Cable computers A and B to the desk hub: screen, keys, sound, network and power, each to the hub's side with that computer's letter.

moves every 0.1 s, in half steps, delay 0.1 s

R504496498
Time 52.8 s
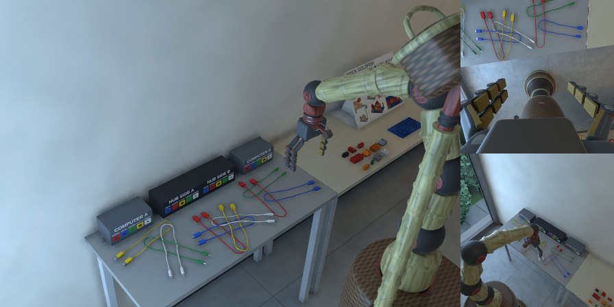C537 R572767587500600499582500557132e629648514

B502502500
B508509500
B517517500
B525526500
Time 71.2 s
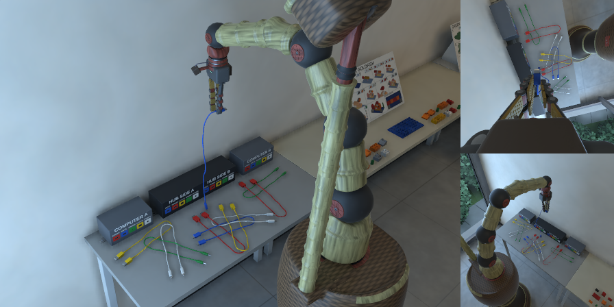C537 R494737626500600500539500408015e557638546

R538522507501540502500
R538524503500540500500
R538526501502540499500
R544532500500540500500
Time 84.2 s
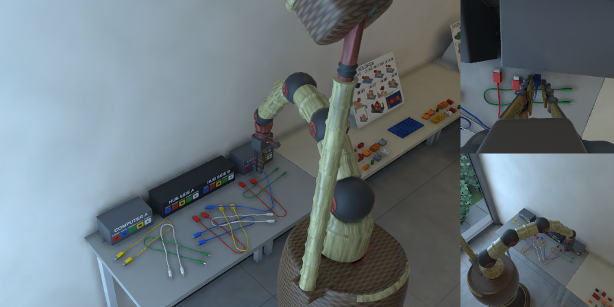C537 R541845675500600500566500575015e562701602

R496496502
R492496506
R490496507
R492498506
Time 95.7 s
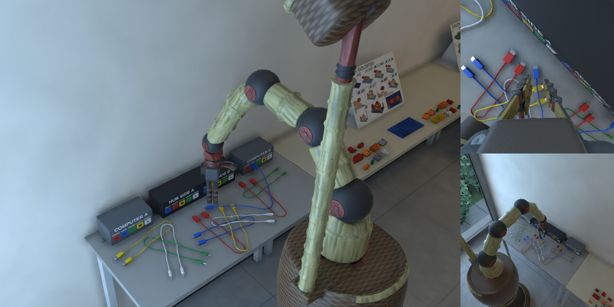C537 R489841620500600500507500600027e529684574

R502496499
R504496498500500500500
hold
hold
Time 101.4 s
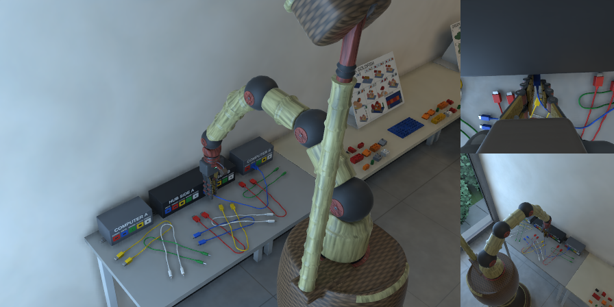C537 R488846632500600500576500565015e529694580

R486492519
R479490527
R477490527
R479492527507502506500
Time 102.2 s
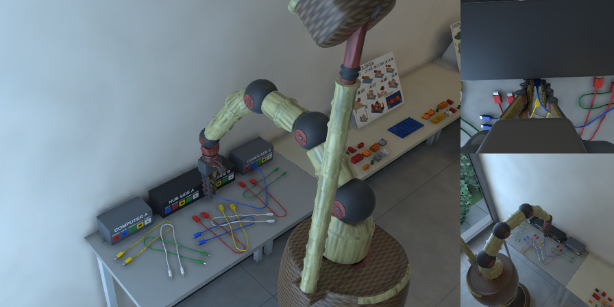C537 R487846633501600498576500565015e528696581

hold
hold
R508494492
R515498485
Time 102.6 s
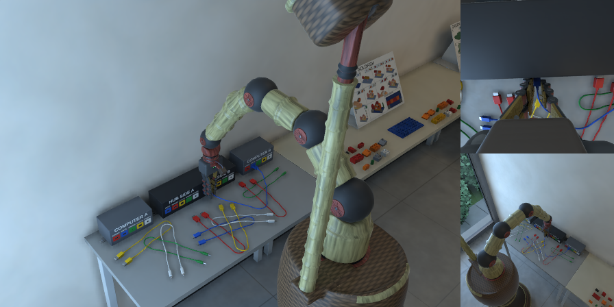C537 R487846633500600499576500564015e528695581

R521512478
R519526483
R510530489
R504524498500500500510
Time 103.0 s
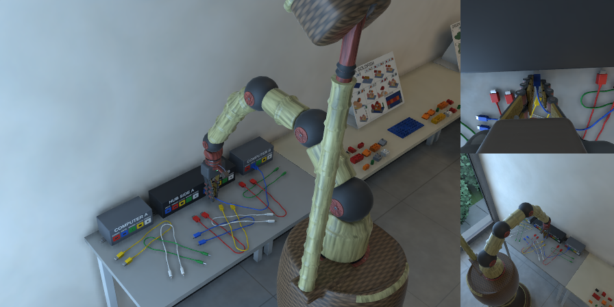C537 R490849630500600500577500564015e529694580

R502512499500500500507
hold
hold
hold
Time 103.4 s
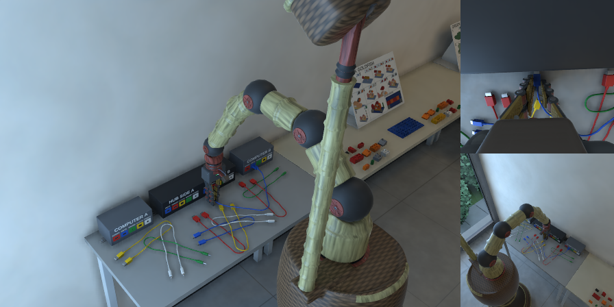C537 R490853630500600500577500564018e528697581

hold
hold
hold
R502496499500500500487
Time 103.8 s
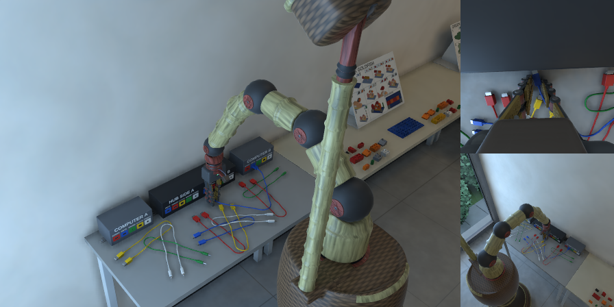C537 R490852630500600500577500564022e529697581

hold
hold
hold
hold
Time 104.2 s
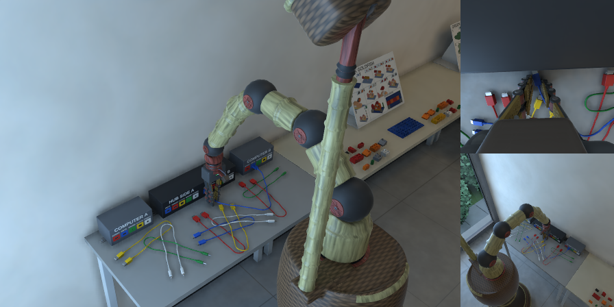C537 R490852630500600500577500564022e528697581

hold
hold
hold
hold
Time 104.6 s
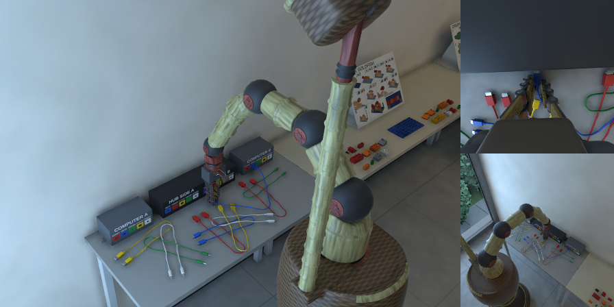C537 R490852630500600500577500564015e528697581

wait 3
R504484498
R505468498
R505454498
R504454498500502500500
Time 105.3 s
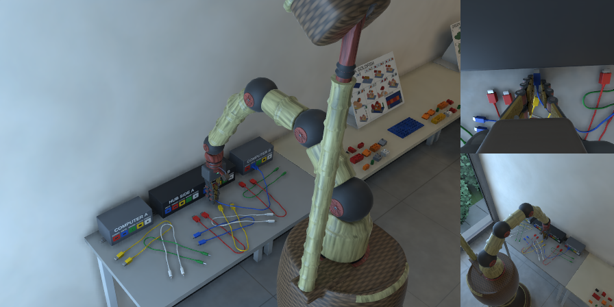C537 R491849630500600500577500564015e529695580

R497474503500504500500
R492496508500504500500
R494506507
R500502504500502500500
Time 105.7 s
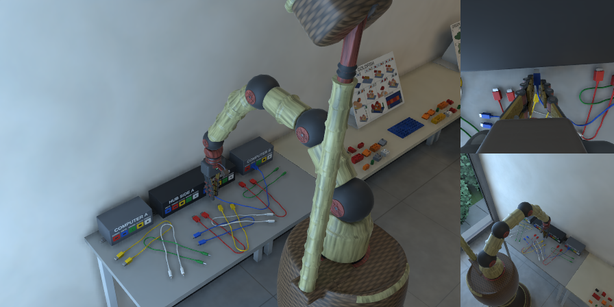C537 R490845630500600500578500563015e530692579

hold
hold
hold
hold
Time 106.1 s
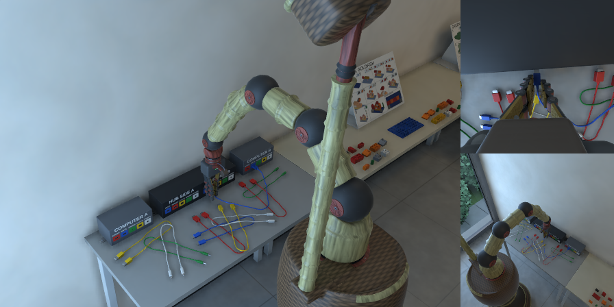C537 R490846631500600500578500562015e529692580

R497496503
R492496508
R493494510
R497496508
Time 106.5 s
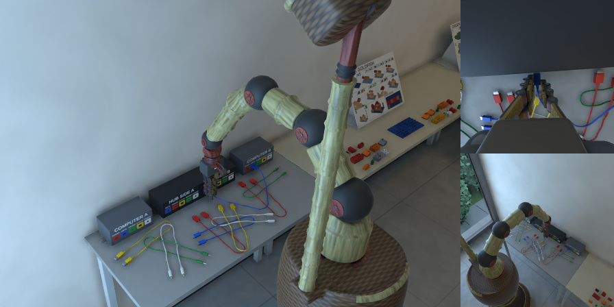C537 R488845632500600500578500562015e529693580

R496496506
R496496506
hold
hold
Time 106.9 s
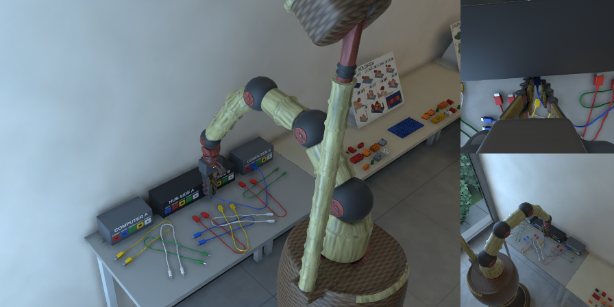C537 R487845633500600500578500562015e529694580

hold
R496496506
R491494510
R486492519
R479492527
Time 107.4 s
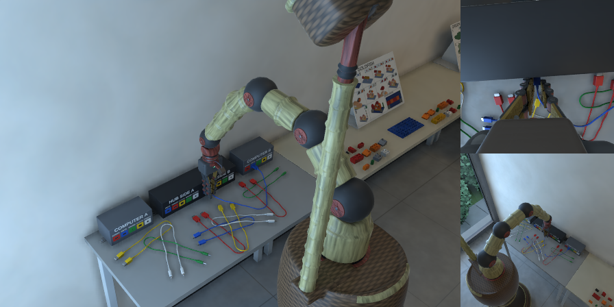C537 R487845633501600499578500562015e528695580

R477492527
R482492523
R498492505
R504494498
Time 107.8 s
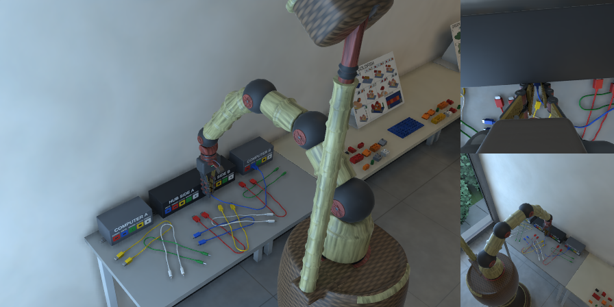C537 R486845635502600498578500562015e527697581

R508494494
R509494492
R509494492
hold
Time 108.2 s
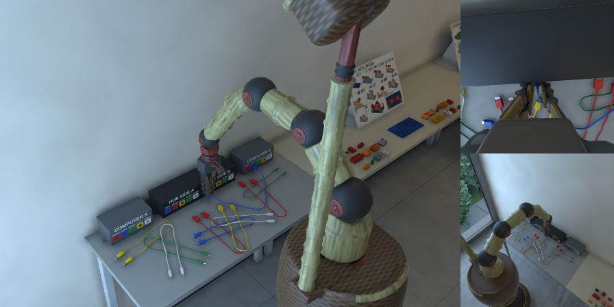C537 R486846635500600500578500562015e528695581

hold
R509494492500500500510
R508494492500500500506
hold
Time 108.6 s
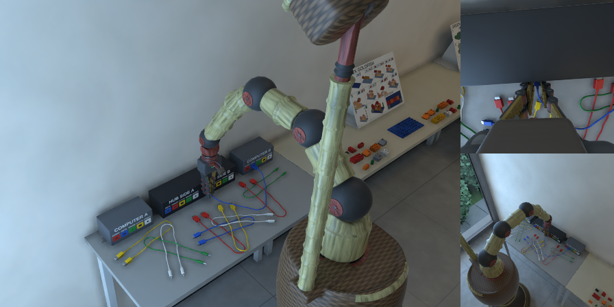C537 R486846634499600501578500562015e528694580

hold
hold
hold
R504488505
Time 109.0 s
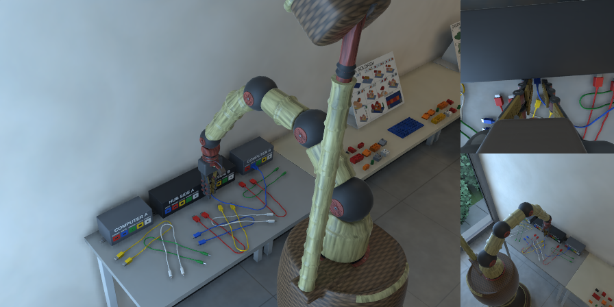C537 R487845633500600501578500562021e529694580

R507474510500504500500
R520458520500514500500
R538454527500526500500
R557462536498534501506
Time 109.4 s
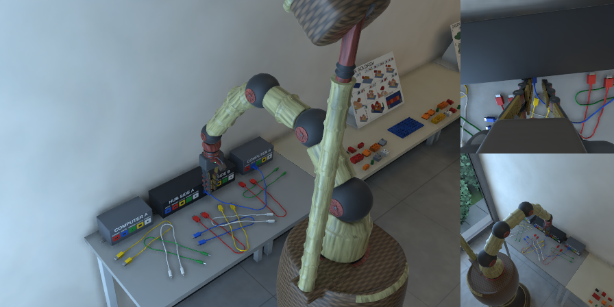C537 R489840636500600501582500557021e530691580

R568476540498538501500
R573490542500538500500
R574494544500538500500
R575496546500538500500
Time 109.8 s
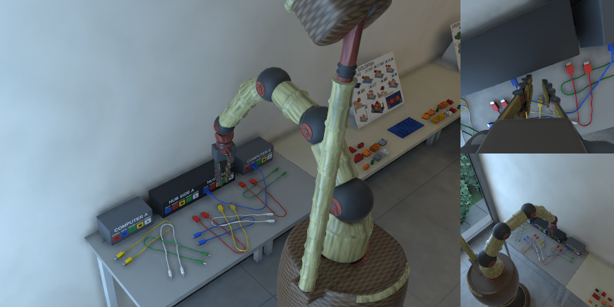C537 R502836645500600500594500534024e538688584

R575496548500538500500
R574496549500538500500
R571496547502538499500
R571498547501540497500
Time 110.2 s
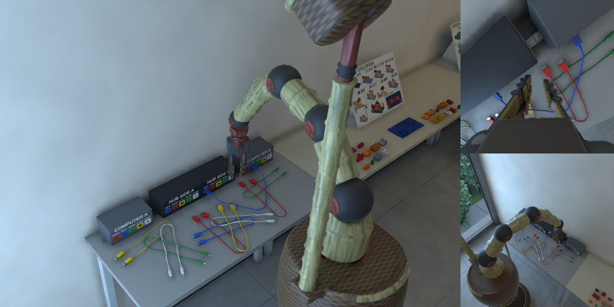C537 R516836654499600500600501508027e547688589

R573498547499540498500
R573496547500538500500
R575496546502538499500
R572496545502538499500
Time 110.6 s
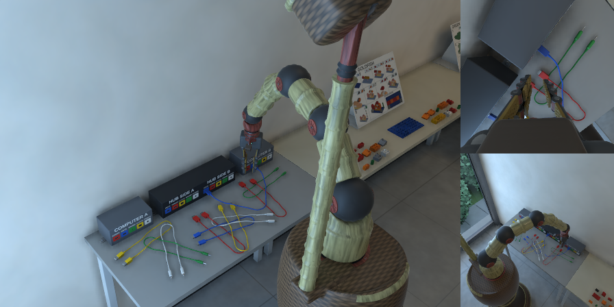C537 R530836664500600500598500481027e555690594

R572496545500538500500
R572498545500538500500
R572502545502538499500
R568508540502538499500
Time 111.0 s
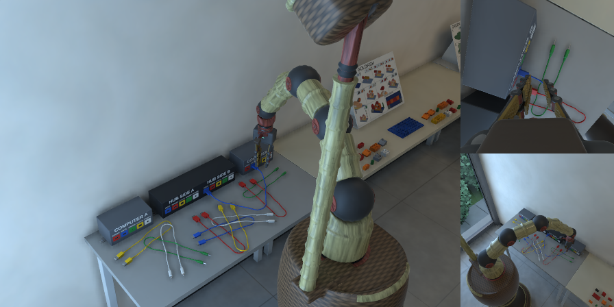C537 R545837674500600499590500456027e563693599

R563512538502536499500
R553516531502532499500
R542516525502524499500
R527508517502516499500
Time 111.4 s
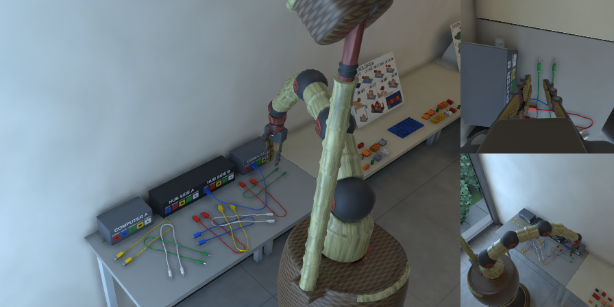C537 R557840682500600500577500436027e570699604

R513502505
R502496499
hold
hold
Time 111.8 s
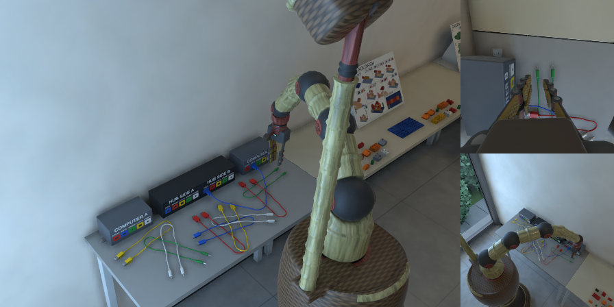C537 R559841683500600500573500432027e572701605

hold
hold
R498496496
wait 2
R498496496
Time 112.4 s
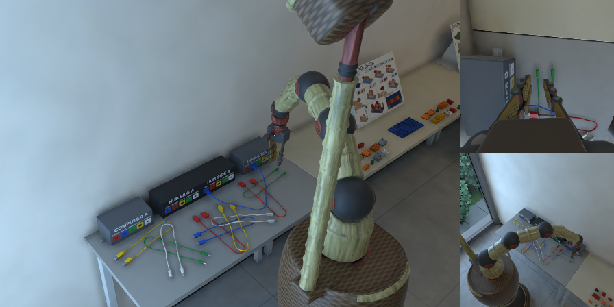C537 R559841683500600500573500432027e572701605

hold
hold
R501512497500500500494
R501528497
R500544496
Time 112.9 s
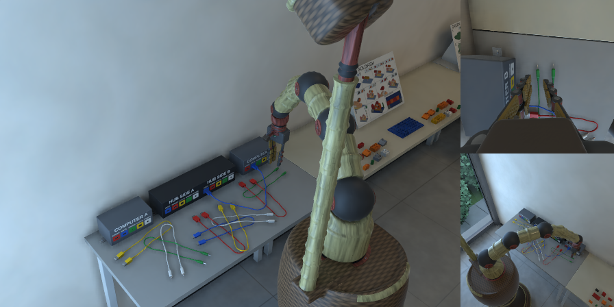C537 R559843683500600500573500432027e572702605

R499544498
R499536498
R500522496
R500508496
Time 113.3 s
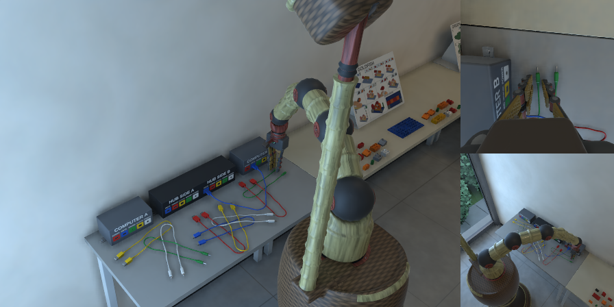C537 R559852683500600500573500432021e572709607

hold
hold
R499496498500498500479
hold
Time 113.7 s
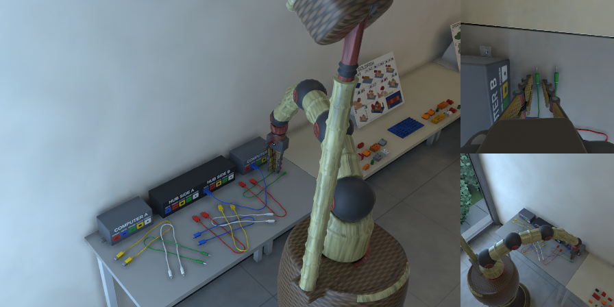C537 R559853683500600500573500432021e572710607

hold
hold
hold
hold
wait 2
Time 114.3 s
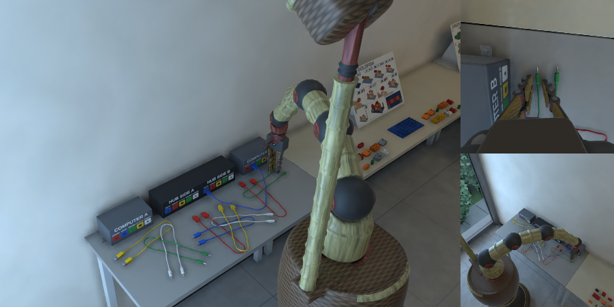C537 R559853683500600500574500433020e572710607

hold
hold
hold
hold
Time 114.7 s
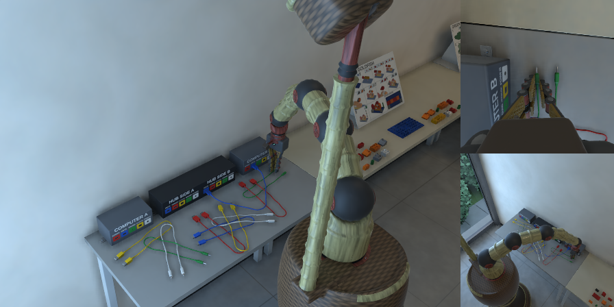C537 R559853683500600500574500433009e572710607

hold
hold
R500474496
R499448494
R507416495
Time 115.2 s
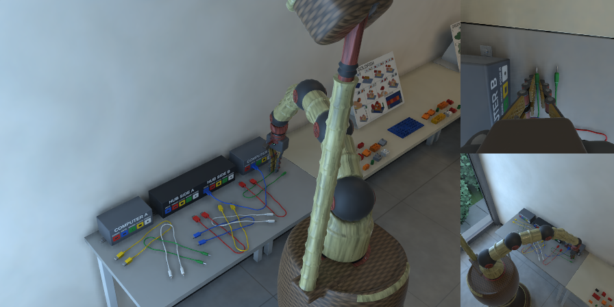C537 R559852683500600500574500433009e572709607

R516402493500498500500
R520390496500490500500
R517386495498480501500
R514388496497470499500
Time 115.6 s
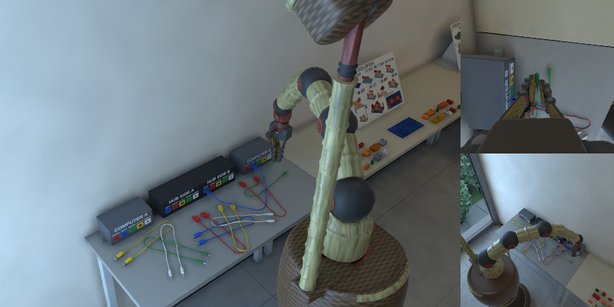C537 R561834682500600501576501435009e574695603

R509390496497464499500
R507392495499462498500
R507392495499462498500
R508392494499462498500
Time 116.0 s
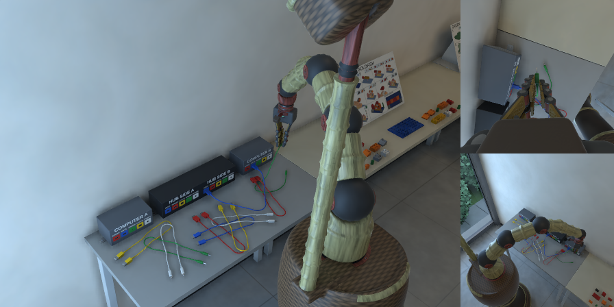C537 R564813682500600501589500453009e576681597

R508392494497460499500
R509392496498460501500
R508392494498460501500
R508394494499462498500
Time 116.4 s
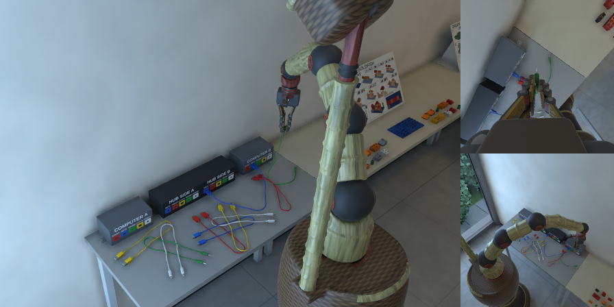C537 R565792682500600501598500479009e578669590

R507392495499462498500
R507392495499462498500
R508392494498460501500
R508392494500460500500
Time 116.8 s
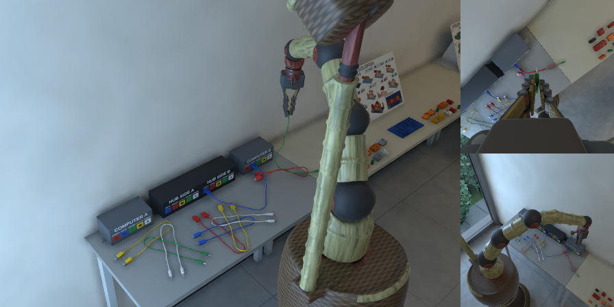C537 R567771681500600501600500506009e579660584

R508394494499462498500
R507394495499462498500
R507394495497462499500
R508394494498462501500
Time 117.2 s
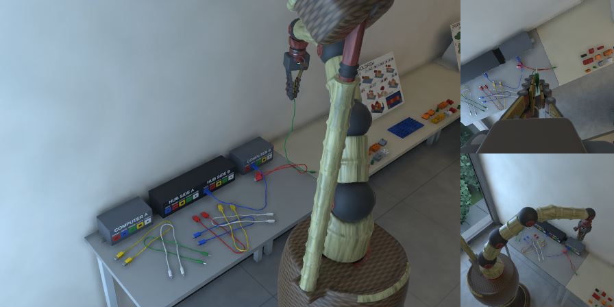C537 R569750681500600501595500533009e581654579

R508394494500462500500
R508398492500464500500
R506406493499466498500
R507422495499472498500
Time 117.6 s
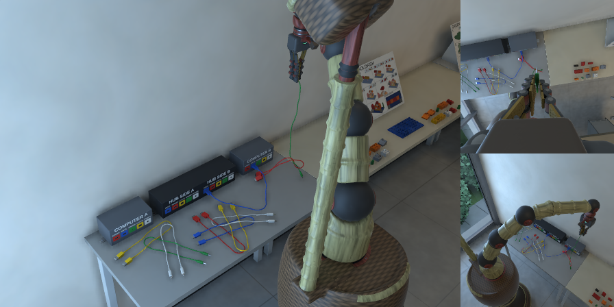C537 R570730681500600500583500556009e582649575

R505442496500478500500
R503466497500488500500
hold
hold
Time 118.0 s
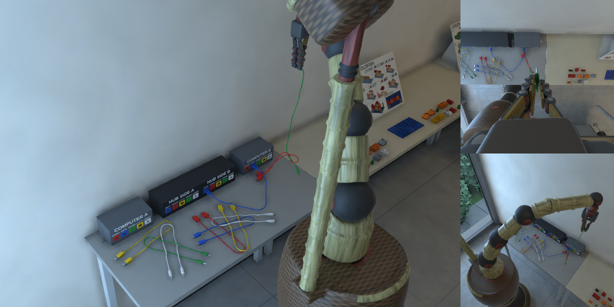C537 R571718681500600500573500569009e582648575

hold
hold
R499496494
hold
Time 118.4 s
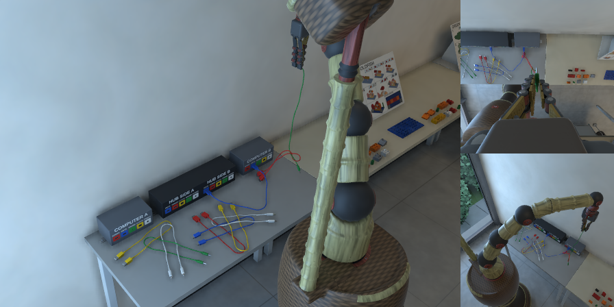C537 R571718681500600500573500569009e582648575

R499496494
hold
hold
hold
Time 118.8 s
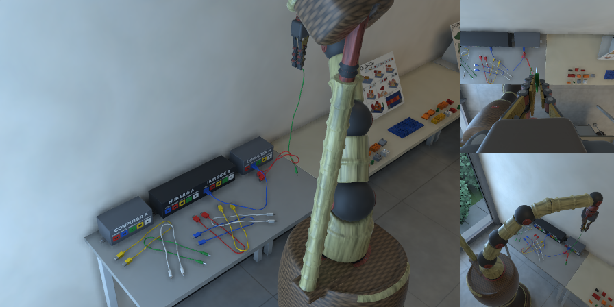C537 R571718680500600500573500569009e582648575

R502478490
R507456482
R512430473
R515416465
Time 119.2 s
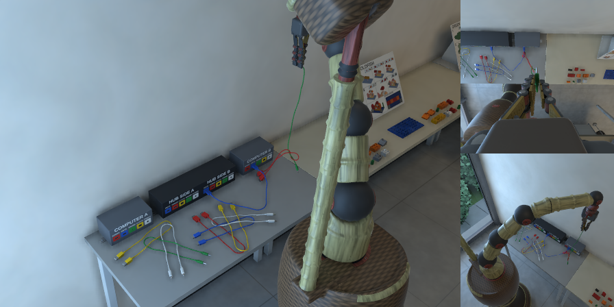C537 R572715679500600500573500569009e583647573

R515404465
R515404465
R515414469
R512424473
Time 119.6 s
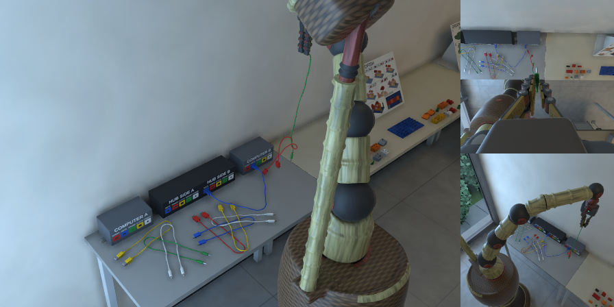C537 R575697673500600501573500569009e584643568

R510440478
R507456482
R503476488
hold
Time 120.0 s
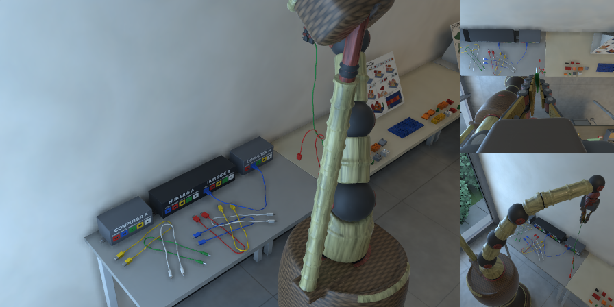C537 R577685670500600500572500569009e585641567

hold
R498496496
hold
hold
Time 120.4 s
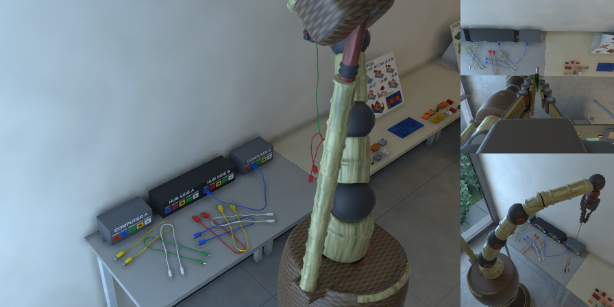C537 R577684669500600500572500569009e585641567

hold
hold
hold
hold
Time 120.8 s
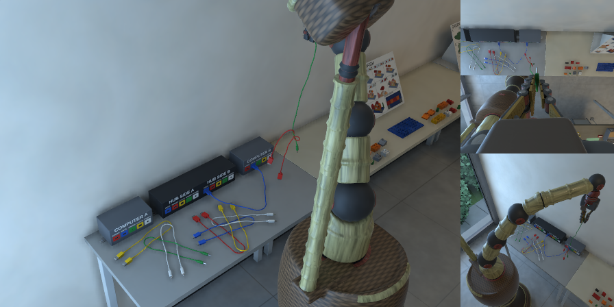C537 R577684669500600500572500569009e585641567

hold
hold
hold
hold
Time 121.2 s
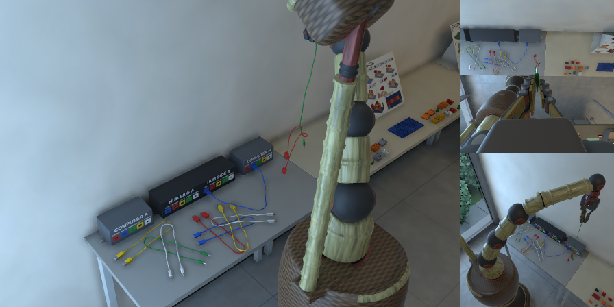C537 R577684669500600500573500569009e585641567

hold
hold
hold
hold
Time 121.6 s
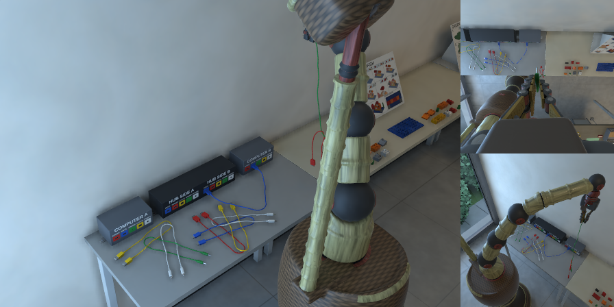C537 R577684669500600500572500569009e585641567

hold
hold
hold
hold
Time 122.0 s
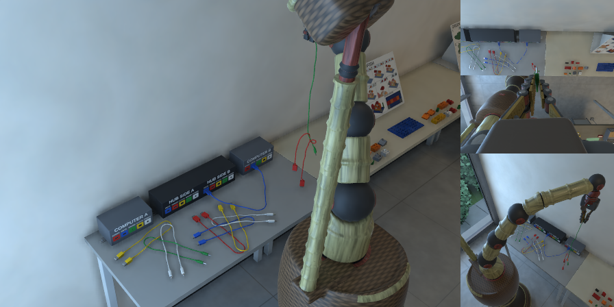C537 R577684669500600500572500569009e585641567

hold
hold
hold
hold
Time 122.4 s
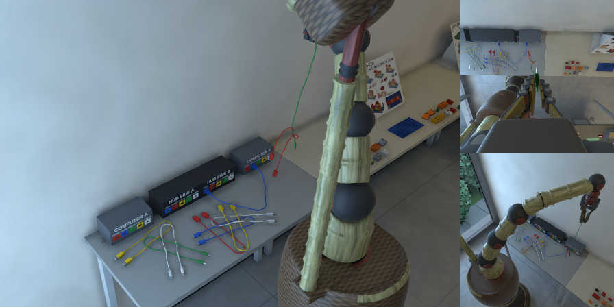C537 R577684669500600500573500569009e585641567

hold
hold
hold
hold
